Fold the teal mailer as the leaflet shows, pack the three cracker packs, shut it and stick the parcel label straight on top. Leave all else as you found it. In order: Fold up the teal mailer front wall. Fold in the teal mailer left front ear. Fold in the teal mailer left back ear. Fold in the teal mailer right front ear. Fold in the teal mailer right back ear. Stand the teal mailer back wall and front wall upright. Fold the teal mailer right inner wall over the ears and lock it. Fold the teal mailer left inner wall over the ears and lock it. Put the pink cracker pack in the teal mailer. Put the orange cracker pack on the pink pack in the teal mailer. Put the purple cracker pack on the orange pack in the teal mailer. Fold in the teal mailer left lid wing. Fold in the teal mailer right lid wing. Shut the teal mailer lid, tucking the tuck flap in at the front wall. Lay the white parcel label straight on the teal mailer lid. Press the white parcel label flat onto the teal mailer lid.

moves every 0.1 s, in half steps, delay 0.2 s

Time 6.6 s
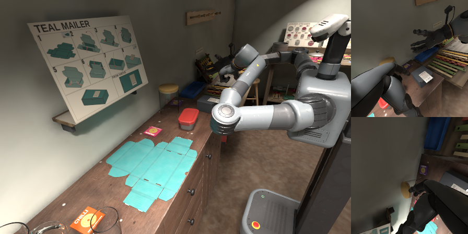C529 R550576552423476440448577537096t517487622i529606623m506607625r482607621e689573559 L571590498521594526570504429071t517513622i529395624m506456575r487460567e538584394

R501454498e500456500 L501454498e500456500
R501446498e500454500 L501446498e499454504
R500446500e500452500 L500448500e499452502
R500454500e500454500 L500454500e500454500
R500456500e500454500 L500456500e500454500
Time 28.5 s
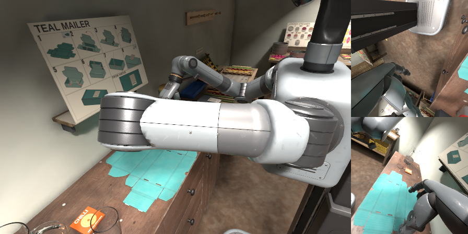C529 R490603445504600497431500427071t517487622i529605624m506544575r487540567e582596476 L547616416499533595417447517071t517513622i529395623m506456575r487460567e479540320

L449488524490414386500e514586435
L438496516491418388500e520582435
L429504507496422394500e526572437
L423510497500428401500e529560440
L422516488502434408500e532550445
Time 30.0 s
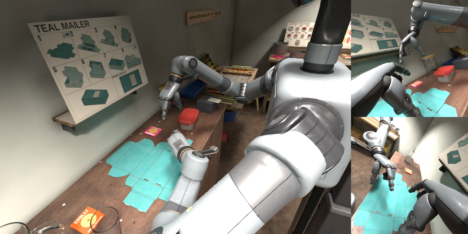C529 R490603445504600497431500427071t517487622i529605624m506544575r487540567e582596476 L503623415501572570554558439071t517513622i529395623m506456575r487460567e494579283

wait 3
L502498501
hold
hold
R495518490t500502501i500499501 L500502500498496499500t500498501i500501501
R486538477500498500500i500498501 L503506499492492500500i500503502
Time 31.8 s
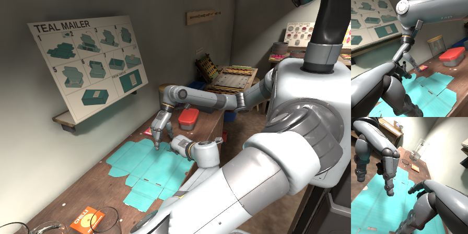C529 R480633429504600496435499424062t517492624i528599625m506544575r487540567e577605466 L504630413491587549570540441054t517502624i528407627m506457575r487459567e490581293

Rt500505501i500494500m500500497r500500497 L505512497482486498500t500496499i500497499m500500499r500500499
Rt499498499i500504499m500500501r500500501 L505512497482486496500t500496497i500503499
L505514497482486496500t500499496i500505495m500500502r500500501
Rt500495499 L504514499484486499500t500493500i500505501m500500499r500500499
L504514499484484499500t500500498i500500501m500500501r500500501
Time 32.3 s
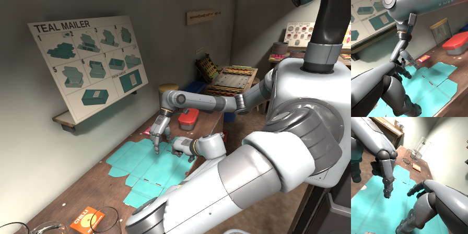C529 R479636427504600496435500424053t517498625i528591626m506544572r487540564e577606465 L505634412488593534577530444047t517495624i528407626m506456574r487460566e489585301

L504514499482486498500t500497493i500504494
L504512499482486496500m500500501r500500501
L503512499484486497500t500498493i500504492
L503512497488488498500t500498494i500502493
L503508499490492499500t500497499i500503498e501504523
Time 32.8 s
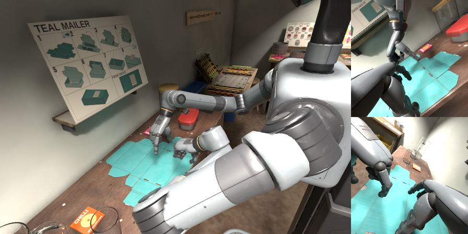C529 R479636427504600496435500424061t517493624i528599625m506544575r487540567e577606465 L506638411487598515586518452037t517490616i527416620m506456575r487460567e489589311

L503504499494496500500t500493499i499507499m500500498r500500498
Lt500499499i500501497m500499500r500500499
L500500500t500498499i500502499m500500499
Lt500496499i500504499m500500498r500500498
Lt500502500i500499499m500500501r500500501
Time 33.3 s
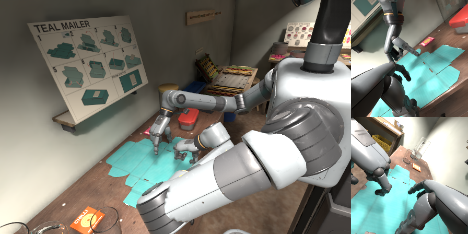C529 R479636427504600496435499424061t517494624i528599625m506544575r487540567e577606465 L507640410487599507589514456029t517484612i527422615m506456574r487460566e490591316

Lt500503499
R500506500 L505508506m500500502
R498520499 L512524516
R498534499500498500500 L519536525t500501500
R499540497 L521540527498502499500
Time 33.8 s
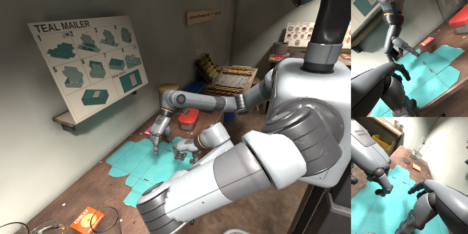C529 R479636427504600496435499424061t517494624i528599625m506544575r487540567e577606465 L507640410487599507589514456031t517486610i527421612m506456575r487460566e490591316

R497540497 L516530522
R497536497
R499532497502498501500 L502502501
R499528497
R500526500
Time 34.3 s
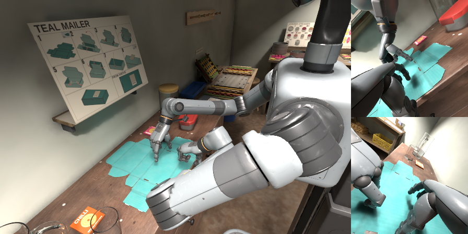C529 R479647426504600496436500423061t517494624i528599625m506544575r487540567e577608462 L511648416488599506588514455033t517487610i527420612m506456575r487460567e493596322

R501526503
R501520503
R501520503
hold
hold
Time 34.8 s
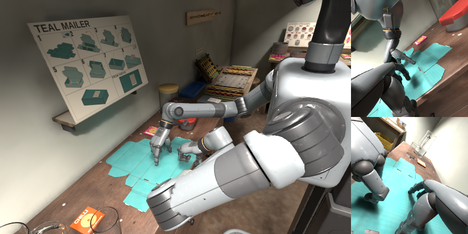C529 R478651426503600497437499423062t517493624i528599625m506544575r487540567e577609461 L511648416488599506588514455033t517487610i527420612m506456575r487460567e493596322

R501520503t499501500
hold
Rt499502500
L493502502
hold
hold
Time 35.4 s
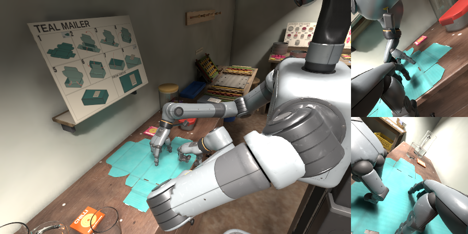C529 R478651426503600496437499423062t517492623i528599625m506544575r487540567e577609461 L511648416488599506588514455033t517487610i527420612m506456575r487460567e493596322

L497502501
Rt499503501 Le495494503
Rt499504501
hold
Ri500500501 L496502501
R501526503501500498500t499504501 L494514505
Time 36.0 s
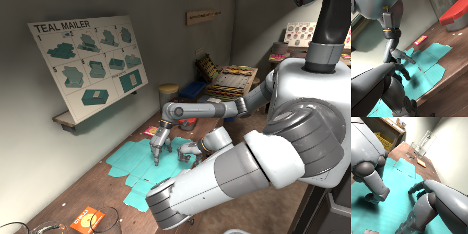C529 R478651426503600496437499423063t517492623i528599625m506544575r487540567e577609461 L511649416488599506588514455033t517487610i527420612m506456575r487460567e492595323

R501532503t499504501 L492528506
R501536503i500502500 L489522507502500501500
R501542503t500507502i500498501m500500499r500500499 L482510509
Rt500511502i500494501m500500497r500500497 L480504510501500498500
Rt500516503i499490502 L478502510
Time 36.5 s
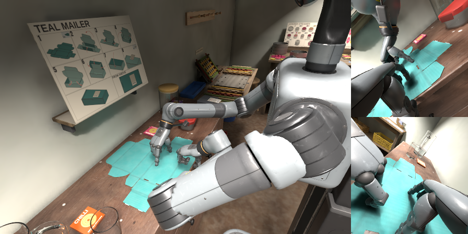C529 R478651426502600496436499423063t517492623i528598626m506544575r487540567e577609461 L510652417487599506588515455033t517487610i527420612m506456575r487460567e493596323

Rt500518503i499487502m500500497r500500497 L476504509
Ri499488502m500500497r500500497 L476504509
Rt500517503m500500497r500500497 L476506509t500497499
Rm500500497r500500497 L479506508
Ri499489502m500500497r500500497 L479498506t501494499
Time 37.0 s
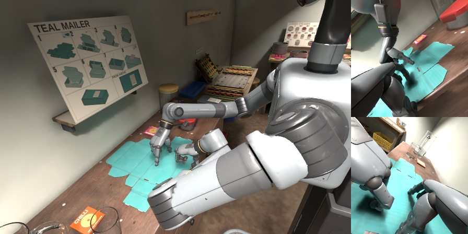C529 R478651426502600496436498423062t517492623i528598626m506544571r487540563e577609461 L508652418488599507588514455036t517491611i527420612m506456575r487460567e493596323

Rt501516503m500500497 L479486506t501493498
Ri500490502m500500497r500501497 L479478508t500492497e491486503
Rt501515503m500500497 L478478510t500491497e490484505
L476480511t500491496
Rt501516503i499489502m500501498r500501499 L474480511t500490496
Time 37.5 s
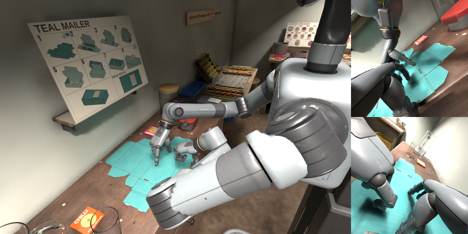C529 R478651426502600497436498423062t516492623i528598626m506544566r487541558e577609461 L507649418488599507588513455037t518492612i527420612m506456575r487460567e492595323

L476488509t500490495
L479496508t500490495
hold
Lt500491496
hold
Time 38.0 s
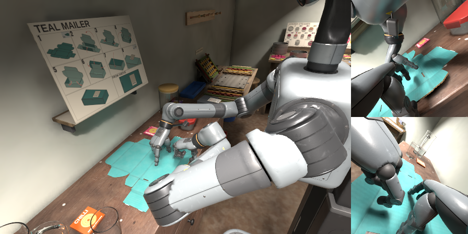C529 R478651426502600497436499423062t515493623i528598626m506545563r487542557e577609461 L506645419488599507588513455034t517489610i527420612m506456575r487460567e491593323

Rt502517503i499488502r500501500
hold
Lt500494498
Lt500494499
Lt500495499
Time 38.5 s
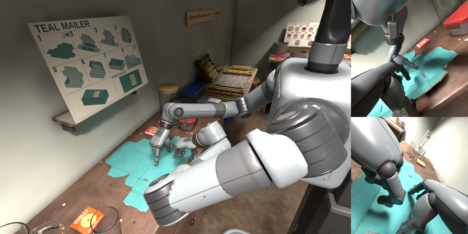C529 R478651426501600497436499423062t514493623i528598626m506545563r486543556e577609461 L506645419488599507588513455031t517486609i527420612m506456575r487460567e491593323

Lt500495500
L494504500t501494500
L510500488t501494500
L511512457t500499501
L496528425t500504502e496492434
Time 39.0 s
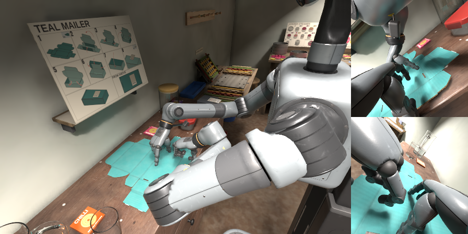C529 R478651426502600497436498423062t515493623i528598626m506545563r486543557e577609461 L506644419488599507588514455030t517485609i527420612m506456575r487460567e491593323

L476538415t500505501e494480418
L462538421t500504501e498478420
L464528453e500482448
L471514491
L476506509t500501500
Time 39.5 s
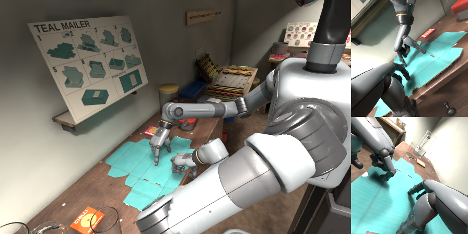C529 R478651426502600496436498423062t515493623i528597626m506545563r486543557e577609461 L503651400487599507588515455032t517486610i527420612m506456575r487460567e490590307

L477502512
L482496509503500505500
L488488505505500512500i500501498
L490484505508500515500t500497500i500502500
L489482507507500517500t500493499i500505499m500500498r500500498
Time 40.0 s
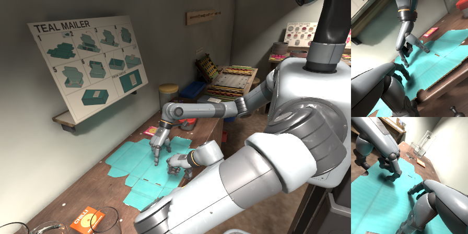C529 R478651426502600496436498423062t515493623i528597626m506545563r486543557e577608461 L499651401485598508588518455034t517488611i527420612m506456575r487460567e490589304

L489482507512502514500t500487498i499510498m500500497r500500497
L487482507517504512500t501482497i499514496m500500497r500500497e497490489
L481480507520504510500t502481496i499512496m500500497r500500497
L474480511520504510500t502486497i500506498m500500497r500500497
L468482515520506510500i500502500m500500497r500500497
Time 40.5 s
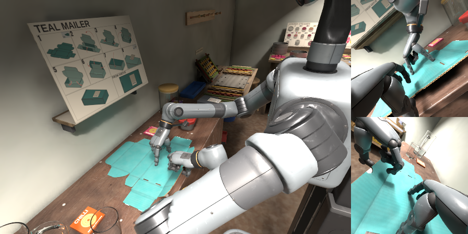C529 R478651426502600497436498423062t515493623i528597626m506545563r486543557e577608461 L498645402472594520584534457020t517481610i526433608m506456572r487460564e490589303

L463486518520506510500t500497500i500497502m500500497r500500497
L460492519518506510500t501490496i500506497m500500497r500500497
L459500518517506507500t500499499i500498501m500501503r500500502
L456508520517508505500m500500507r500500507e495488496
L456512520515508505500m500500506
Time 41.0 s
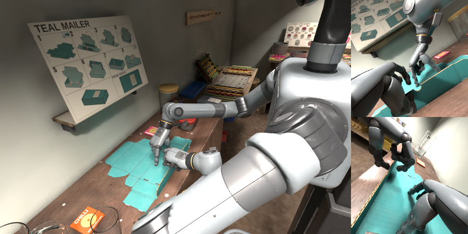C529 R478651426502600497436498423062t515493623i528597626m506545563r486543557e577608461 L491641406465586538578549460009t517473608i525438607m506456567r487460559e490586299

L466510514510504501500i500498501m500500504
L481506509
Lm500500501
Lt501499499
hold
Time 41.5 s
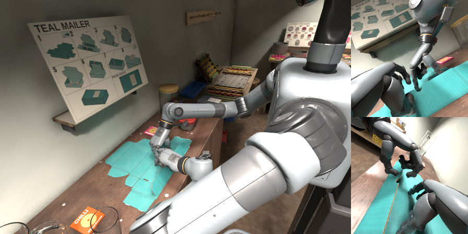C529 R478651426502600496436498423062t515493623i528597626m506545563r486543557e577609461 L486642408465581547575554462013t517475608i526434609m506456575r487460566e490585298

Lt501498498
hold
hold
hold
Lt501497499
hold
hold
Lt501497498
Lt501496498
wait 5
Lt500497499i500498500
L497496501494498498500t500498499
L507492498487494496500
L514494496482492492500t500501499i500497500
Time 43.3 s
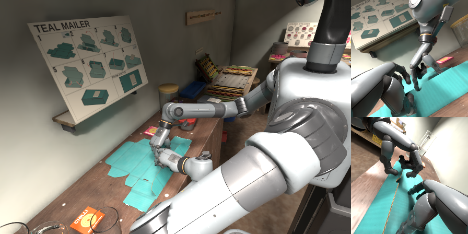C529 R478651426502600496436498423062t515493623i528597626m506545563r486543557e577609461 L486642408465581547575554462013t517474608i526434609m506456575r487460566e490585298

L514496494480492490500t500500499i500499500
L514500496478492489500t500505500i500495500
L512506495478494489500t500502500i500499500e493500521
L509512497480494490500t500508501i500494500e493500521
L510514495482494490500t500504500i500499500
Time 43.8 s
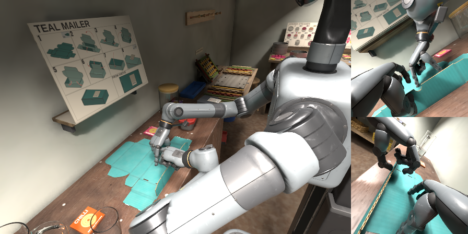C529 R478651426502600496436498423062t515493623i528597626m506545563r486543557e577609461 L490641406468589533580544460015t517475607i526431609m506456575r487460566e489585300

L507516492483496493500t500509500i500494500
L501516484485496493500t500501500i500499500
L487514462489498494500t500504501i500495501
L472512437495498496500t500501500i500498499e502468440
L460512420497498497500t500503502i500496502e508456423
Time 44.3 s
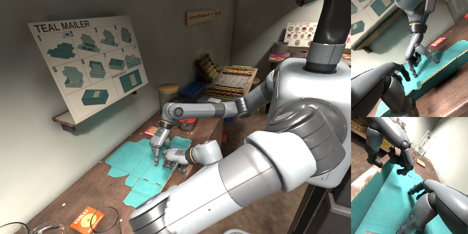C529 R478651426502600496436498423062t515493623i528597626m506545563r486543557e577609461 L494644402474595515585530457028t517484608i527424609m506456575r487460566e488586304

L455510417499500497500t500502502e516448417
L460508422e520448423
L465508432499500497500e520454435
L475506459
L485504487
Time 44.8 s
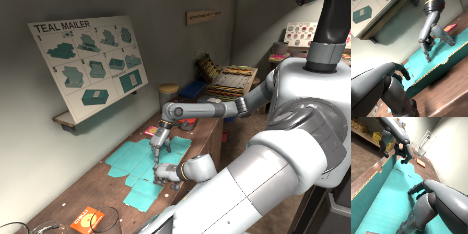C529 R478651426502600496436498423062t515493623i528597626m506545563r486543557e577608461 L486646384476596512586527457032t517487610i527420611m506456575r487460566e492574284

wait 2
L495504503
hold
L495506503
L492506504
L492506504
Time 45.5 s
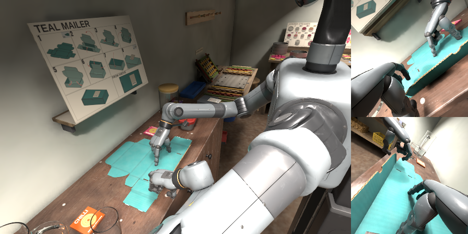C529 R478651426502600496436498423062t515493623i528597626m506545563r486543557e577609461 L483646376476596512586527456033t517487610i527420611m506456575r487460566e494570279

hold
hold
hold
L495504503e511514491
Le527534479
L497506501499502497500e538544472
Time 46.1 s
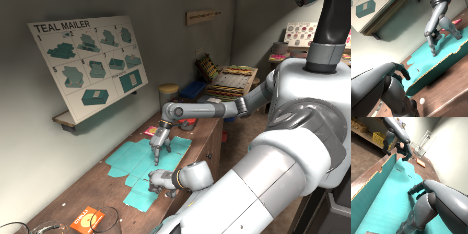C529 R478651426502600496436498423062t515493623i528597626m506545563r486543557e577609461 L483647377476596512586527456033t517487610i527420611m506456575r487460566e493571279

L497506501e544550472
L497506503e548554475
L497506503e550554480
L499506504e555556484
L499506504e561556486
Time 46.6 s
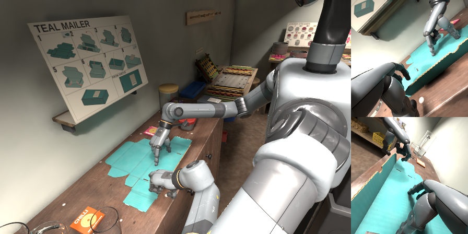C529 R478651426502600496436498423062t515493623i528597626m506545563r486543557e577609461 L483647377477597512586526456033t517487610i527420611m506456575r487460566e503582273

L499506504500502500500e564556491
Le569556494
L498506506501500498500e575558501
L498506506501500498500e579558508
L498506506e584556514
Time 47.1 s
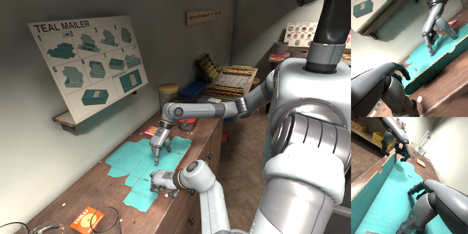C529 R478651426502600496436498423062t515493623i528597626m506545563r486543557e577609461 L483647377477596512586526456033t517487610i527420611m506456575r487460566e520597270

L498504506e588554521
L498504506500502500500e590550528
L498504506e591546537
L498506506e585538542
Le552522529
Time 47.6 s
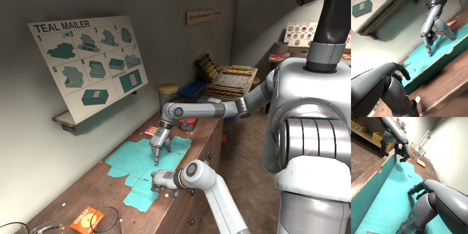C529 R478651426502600496436498423062t515493623i528597626m506545563r486543557e577609461 L483647377477596512586526456033t517487610i527420611m506456575r487460566e543612275

hold
hold
R505540504 L481508509
R506538502 L466514514
R506536502 L454512519
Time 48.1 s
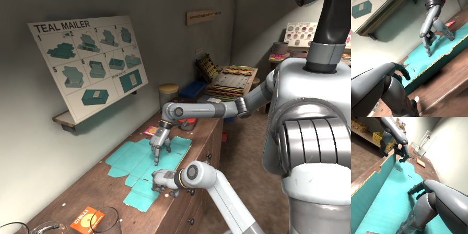C529 R478651426502600496436498423062t515493623i528597626m506545563r486543557e577609461 L483647377476596512586527456033t517487610i527420611m506456575r487460566e554617280

R506534502 L450508524
L453504529499500497500
L458504535
L466504542499498496500
R505534504 L477504552498500493500
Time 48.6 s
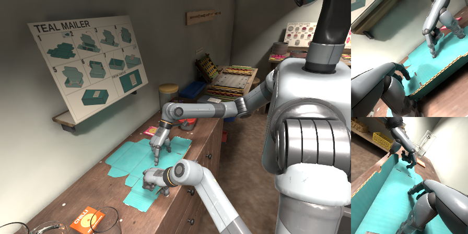C529 R478651426502600496436498423062t515493623i528597626m506545563r486543557e577609461 L474649381477597512586526456033t517487610i527420611m506456575r487460566e546620287

L491506556495500490500
L503508558493498489500
L514508557494498492500t503500500
L520510550496498492500
L525510535497500495500e496504526
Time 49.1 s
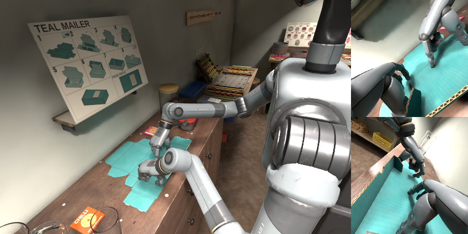C529 R478651426502600496436498423062t515493623i528597626m506545563r486543557e577609461 L468650393483598510587520455033t516487610i527420611m506456575r487460566e537623300

L525508520499500497500
L516506509t501502500
R506534502
Lt503505501
hold
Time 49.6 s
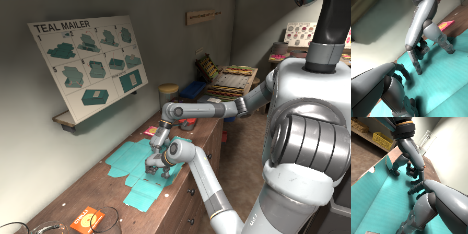C529 R478651426502600496436499423061t515493624i528598626m506545563r486543557e577609461 L475650402487599507588514455030t516484610i527420611m506456575r487460566e537624306

L500506500t503505501
Lt503506500
Lt503506500
Lt503506500
hold
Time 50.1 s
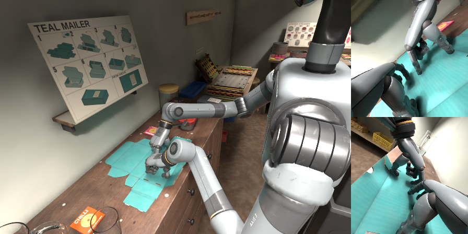C529 R478651426502600496436499423061t515493624i528598626m506545563r486543557e577609461 L475650402488599507588514455031t517486610i527420611m506456575r487460566e537624306

hold
Lt502505500
L498506499
L489502496t502505500
L476496488
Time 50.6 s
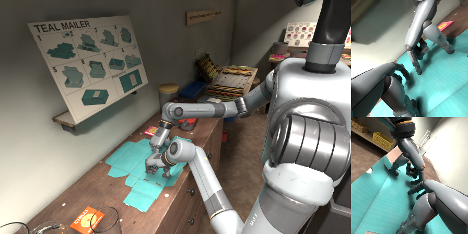C529 R478651426502600496436499423061t515493624i528598626m506545563r486543557e577609461 L475650402488599507588514455032t518487610i527420611m506456575r487460566e537624306

L465488477
L461482471500502500500t499501500
L461480465500510500500t499500499
L464480461500516500500t498497500
L468484463500524500500t498496500
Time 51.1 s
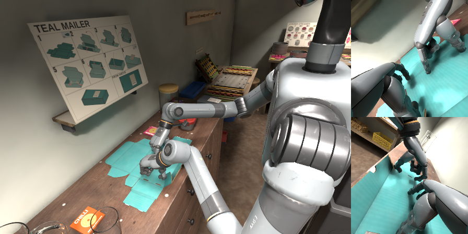C529 R478651426502600497436499423061t515493624i528598626m506545563r486543557e577609461 L469648397488599507588514455037t520492610i527420611m506456575r487460566e534623303

L467488471500530500500
L469494480500534500500
L471498491502534501500
L475502500501536503500
L475506505501536503500
